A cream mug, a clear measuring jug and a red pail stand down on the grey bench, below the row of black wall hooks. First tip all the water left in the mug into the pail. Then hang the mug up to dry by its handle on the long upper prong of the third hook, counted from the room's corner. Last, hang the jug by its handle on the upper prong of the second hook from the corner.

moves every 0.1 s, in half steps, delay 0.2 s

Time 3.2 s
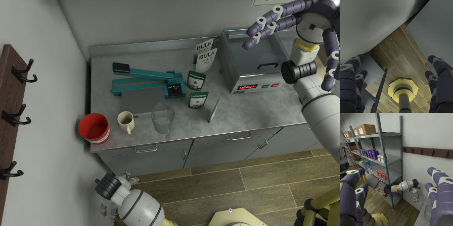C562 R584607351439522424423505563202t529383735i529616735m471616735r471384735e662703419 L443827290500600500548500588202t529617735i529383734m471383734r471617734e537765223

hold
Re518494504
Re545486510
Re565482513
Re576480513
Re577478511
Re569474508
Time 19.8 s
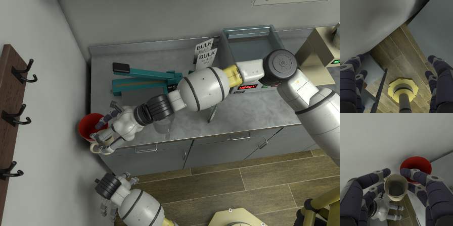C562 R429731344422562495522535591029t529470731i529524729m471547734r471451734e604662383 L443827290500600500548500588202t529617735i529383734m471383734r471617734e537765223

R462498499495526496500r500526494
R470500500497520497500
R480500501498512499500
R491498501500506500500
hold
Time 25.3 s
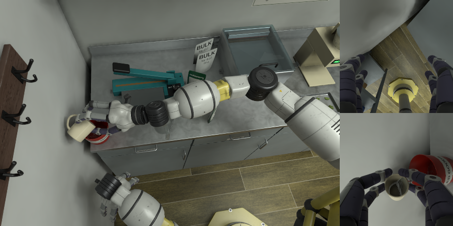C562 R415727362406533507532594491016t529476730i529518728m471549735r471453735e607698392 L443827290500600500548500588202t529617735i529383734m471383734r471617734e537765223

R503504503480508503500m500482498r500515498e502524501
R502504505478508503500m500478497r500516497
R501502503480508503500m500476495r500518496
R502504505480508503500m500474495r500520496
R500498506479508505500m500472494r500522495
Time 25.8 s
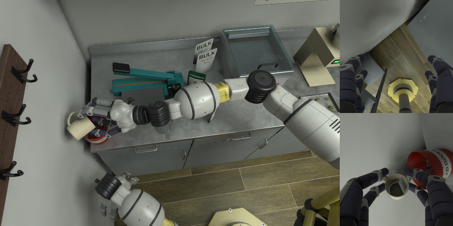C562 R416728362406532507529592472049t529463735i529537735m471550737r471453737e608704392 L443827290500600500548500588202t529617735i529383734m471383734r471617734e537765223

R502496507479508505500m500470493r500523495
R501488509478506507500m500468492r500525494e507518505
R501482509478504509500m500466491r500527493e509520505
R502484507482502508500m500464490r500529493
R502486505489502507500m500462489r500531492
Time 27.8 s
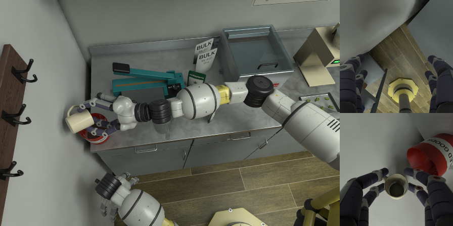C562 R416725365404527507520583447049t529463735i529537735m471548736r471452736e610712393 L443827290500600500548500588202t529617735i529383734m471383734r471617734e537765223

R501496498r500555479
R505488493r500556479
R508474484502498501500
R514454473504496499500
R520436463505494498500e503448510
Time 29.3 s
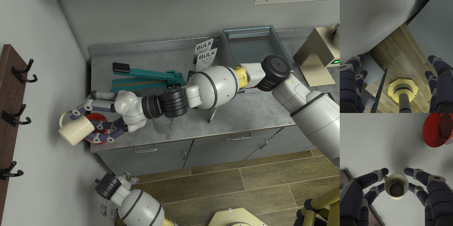C562 R432678336406533491534589468049t529463735i529538735m471548736r471453736e614676395 L443827290500600500548500588202t529617735i529383734m471383734r471617734e537765223

R531402445508476501500e507446492
R531402445509474503500
R529402445509472503500
R528404446509472505500
R528404446510472508500
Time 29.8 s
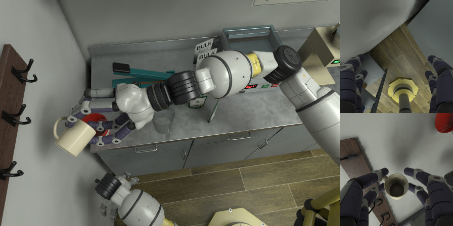C562 R440653320409534474538591485049t529463735i529538735m471548736r471453736e615663393 L443827290500600500548500588202t529617735i529383734m471383734r471617734e537765223

R528406446509472510500
R528402446509470510500
R526408448509470510500
R522410446510468514500
R505422451508472514500
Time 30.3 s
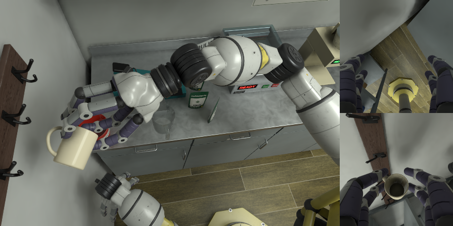C562 R447631307416532456534594503049t529463735i529538735m471548736r471453736e611658388 L443827290500600500548500588202t529617735i529383734m471383734r471617734e537765223

R473452463503482510500
R451482471500490506500
R452502485
R470504495497500503500
hold
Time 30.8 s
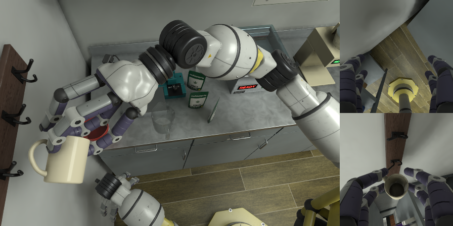C562 R443617295424530443526595516050t529462735i529538735m471548736r471453736e599657376 L443827290500600500548500588202t529617735i529383734m471383734r471617734e537765223

R499498502
hold
hold
hold
hold
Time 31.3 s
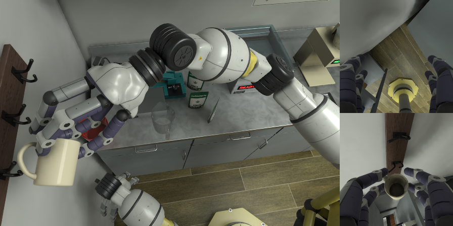C562 R440618295423529443525596515050t529462735i529538735m471548736r471453736e598658376 L443827290500600500548500588202t529617735i529383734m471383734r471617734e537765223

R492500497
R484504498499500502500
R474508495
R468508495497500503500
R466510494
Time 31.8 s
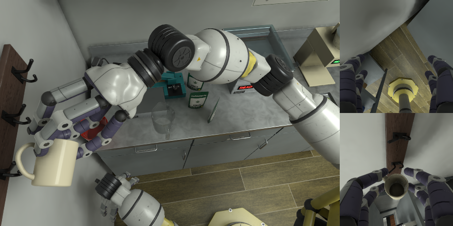C562 R438618295423528443524596516050t529462735i529538735m471548736r471453736e596659374 L443827290500600500548500588202t529617735i529383734m471383734r471617734e537765223

R468514495497502503500
R474518497499502504500
R482522496498502506500
R486524497500502506500
R490524498500502506500
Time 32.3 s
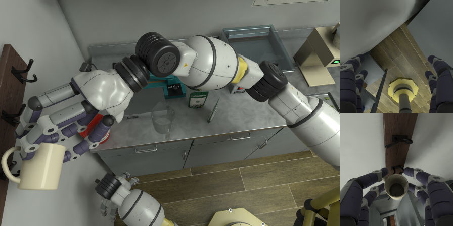C562 R430622294423526442522597515050t529462735i529538735m471548736r471453736e592662370 L443827290500600500548500588202t529617735i529383734m471383734r471617734e537765223

R490522498500500506500
R492520497500500506500
R492516497500502506500
R494516498500502506500
R496514499500500506500
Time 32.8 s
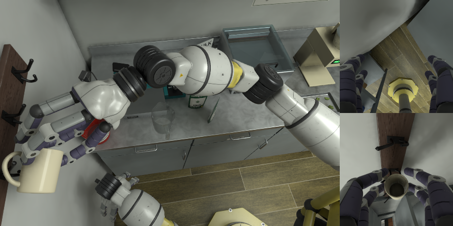C562 R427628293421522443516598515050t529462735i529538735m471548736r471453736e592668372 L443827290500600500548500588202t529617735i529383734m471383734r471617734e537765223

R496514501500500506500
R496510501
R499508497499500502500
R499504497
hold
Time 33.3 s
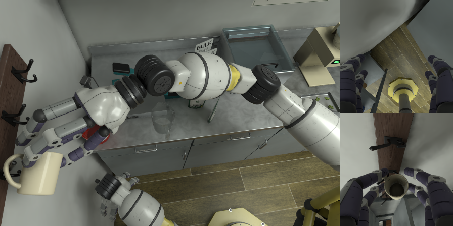C562 R426631293419518444511598516050t529462735i529538735m471548736r471453736e592672373 L443827290500600500548500588202t529617735i529383734m471383734r471617734e537765223

hold
R502500501
hold
hold
hold
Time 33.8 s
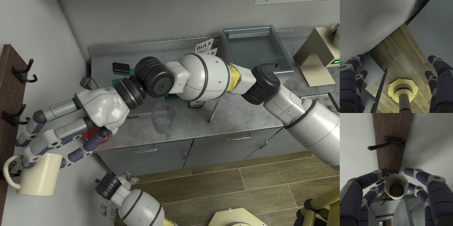C562 R426632292419518444511598516050t529462735i529538735m471548736r471453736e592672373 L443827290500600500548500588202t529617735i529383734m471383734r471617734e537765223

Rt500489500i500511500m500453482r500546482
Rt500477500i500523500m500466486r500534486
Rt500468500i500533500m500480491r500519491
Rt500470499i500532499m500492494r500508494
Rm500499497r500503496
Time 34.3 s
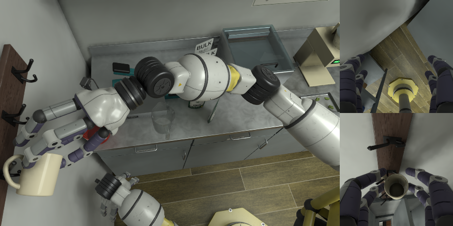C562 R425632292419518444511598516081t529446735i529552735m471547734r471451735e592672373 L443827290500600500548500588202t529617735i529383734m471383734r471617734e537765223

Rm500505499r500499498
Rt500497500i500503500m500510501r500494500
Rm500514502r500489501
Rm500521503r500483502
Rm500521502r500480502
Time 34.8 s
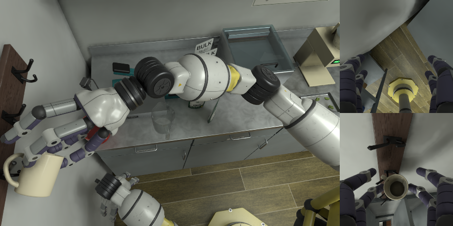C562 R426631292419518444511598516132t529421734i529579734m471556732r471444732e592672374 L444827290500600500548500588202t529617735i529383734m471383734r471617734e537765223

Rm500516501r500483501
R500500500r500489501
Rr500488500
Rr500487500
Rm500501500r500493500
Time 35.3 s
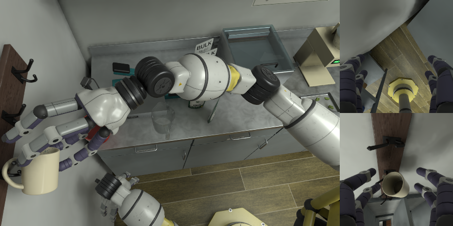C562 R426632293419518444511598516132t529421734i529579734m471578735r471429734e592672374 L443827290500600500548500588202t529617735i529383734m471383734r471617734e537765223

Rr500499500
Rr500502500
R500500500
Rr500502500 L500500500
R500500500
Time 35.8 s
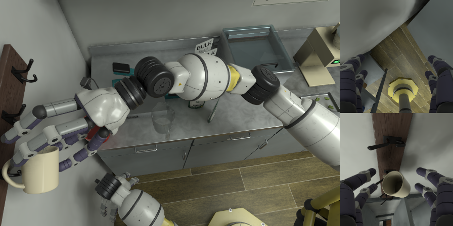C562 R426632293419518444511598516132t529421734i529579734m471578735r471420734e592672374 L443827290500600500548500588202t529617735i529383734m471383734r471617734e537765223

hold
hold
hold
hold
R504500499
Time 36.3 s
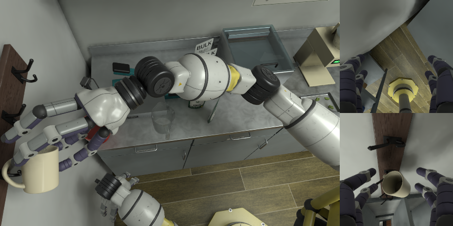C562 R426632293419518444511598516132t529421734i529579734m471578735r471421734e592672374 L443827290500600500548500588202t529617735i529383734m471383734r471617734e537765223

R515500501
R528498504
R544496508
R559494509
R565494509e545494546
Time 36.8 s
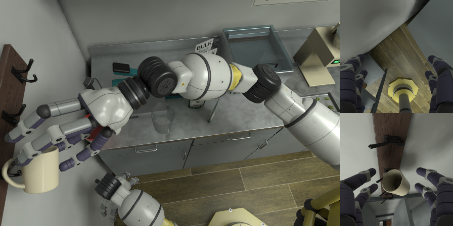C562 R430631293419518444511598516132t529421734i529579734m471578735r471421734e596672378 L443827290500600500548500588202t529617735i529383734m471383734r471617734e537765223

R567500516504496501500e547502547
R566516530509490505500e544524548
R562536546516484508500
R553554560523478513500 L499500502
R542562565524474515500
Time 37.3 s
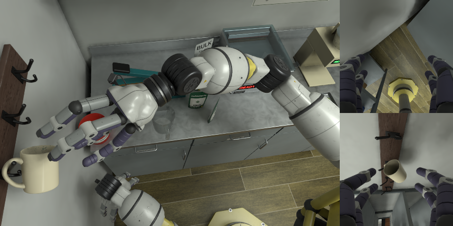C562 R447633298419518444507598520132t529421734i529579734m471578735r471421734e610675392 L443827290500600500548500588202t529617735i529383734m471383734r471617734e537766223

R535566566526472516500
R537566567526472516500
R537564567526474516500
R539566568527474514500
R537566567527474514500
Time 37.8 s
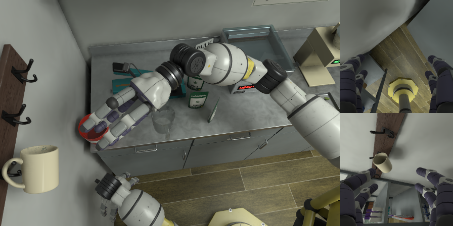C562 R460651316430522432484588544132t529421734i529579735m471579735r471421734e616694399 L443827290500600500548500588202t529617735i529383734m471383734r471617734e537766223

R537564567526474516500
R539564563527476514500
R536564564527476514500
R536562564527476514500
R538566565529476515500
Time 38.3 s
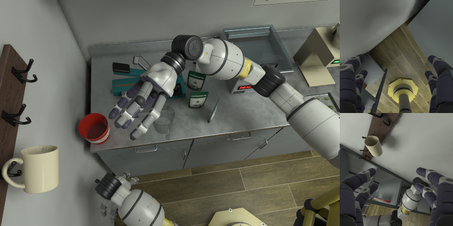C562 R471668333441529425460571558132t529421734i529579735m471579735r471421734e621704402 L443827290500600500548500588202t529617735i529383734m471383734r471617734e537766223

R538564565529476515500
R541564564529476513500
R538564565529476513500
R540564566529476515500
R540562566529476515500
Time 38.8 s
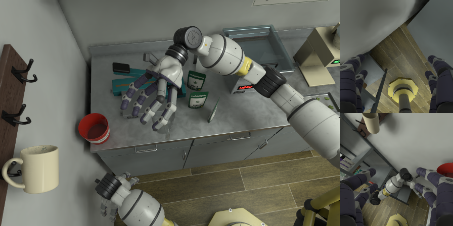C562 R481683348451540423441550563132t529421734i529579735m471579735r471421734e626708404 L443827290500600500548500588202t529617735i529383734m471383734r471617734e537766223

R541562564529476515500
R539564563529476513500
R539564563529476513500e512488509
R540564566529476515500
R539560561527476514500
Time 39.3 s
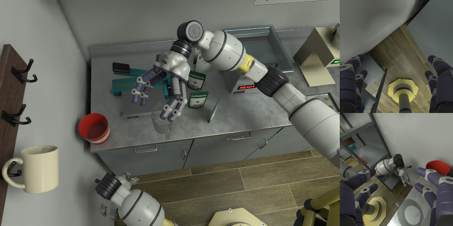C562 R492700364459552425422523558132t529421734i529579735m471579735r471421734e630709407 L443827290500600500548500588202t529617735i529383734m471383734r471617734e537766223

R535558555526480512500
R527546544521484508500
R519530528515488506500
R511516517510494502500
hold
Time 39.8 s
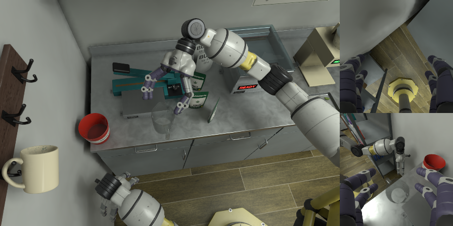C562 R502715379465562430411501545132t529421734i529579735m471579735r471421734e635711409 L443827290500600500548500588202t529617735i529383734m471383734r471617734e537765223

hold
hold
Re503488503
Re510476508
Re517462513
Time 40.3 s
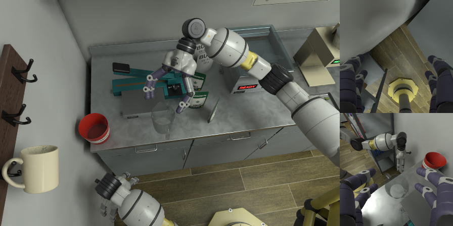C562 R502717380466564431410500544132t529421734i529579735m471579735r471421734e635709409 L443827290500600500548500588202t529617735i529383734m471383734r471617734e537765223

Re523462513
Re519462511
Re517456511
Re517452511
Re518456509 Le499504502
